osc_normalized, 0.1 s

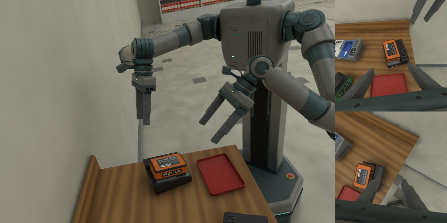R 698 -149 210, 29 1 -96, -38 -92 -12, 63. L 624 94 189, 55 -43 -72, -60 -80 2, 103. Camera 1196 489 684, -61 -61 -50, -63 76 -16

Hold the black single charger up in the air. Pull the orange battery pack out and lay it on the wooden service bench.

[0.061, 0.025, -0.068, -0.025, 0.042, -0.044, 0.02, 0.088, -0.094, -0.065, 0.013, 0.009, 0.035, -0.61]
